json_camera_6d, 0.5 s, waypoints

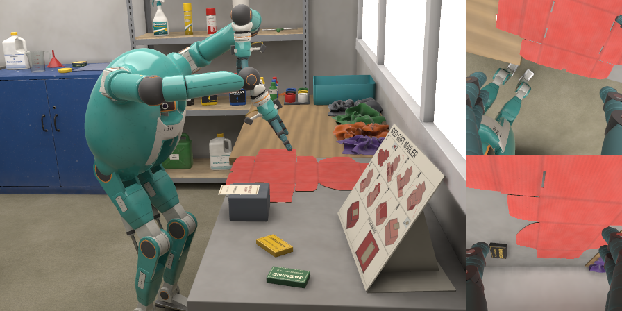R 169 -52 1821, 51 80 31, -5 -33 94, 126, tips 0 -75 146, 12 74 147, -12 74 147. L 39 -259 1990, 5 95 31, 9 30 -95, 126, tips 0 75 145, 12 -74 147, -12 -74 147. Base. Camera 1463, -4 -95 -30
{"right": {"position": [0.169, -0.052, 1.821], "rotation": [-0.857, 0.499, 0.128, -0.051, -0.328, 0.943], "gripper": 0.126, "thumb": [0.000, -0.075, 0.146], "index": [0.012, 0.074, 0.147], "middle": [-0.012, 0.074, 0.147]}, "left": {"position": [0.039, -0.259, 1.990], "rotation": [0.995, -0.070, 0.071, 0.089, 0.301, -0.950], "gripper": 0.126, "thumb": [0.000, 0.075, 0.145], "index": [0.012, -0.074, 0.147], "middle": [-0.012, -0.074, 0.147]}, "base": [0.000, 0.000, 0.000]}

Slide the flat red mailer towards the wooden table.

{"right": {"position": [0.174, -0.045, 1.831], "rotation": [-0.857, 0.499, 0.128, -0.050, -0.329, 0.943], "gripper": 0.126, "thumb": [0.000, -0.075, 0.146], "index": [0.012, 0.074, 0.147], "middle": [-0.012, 0.074, 0.147]}, "left": {"position": [0.090, -0.215, 2.001], "rotation": [0.719, -0.241, 0.652, 0.693, 0.186, -0.696], "gripper": 0.126, "thumb": [0.000, 0.075, 0.145], "index": [0.012, -0.074, 0.147], "middle": [-0.012, -0.074, 0.147]}, "base": [0.000, 0.000, 0.000]}
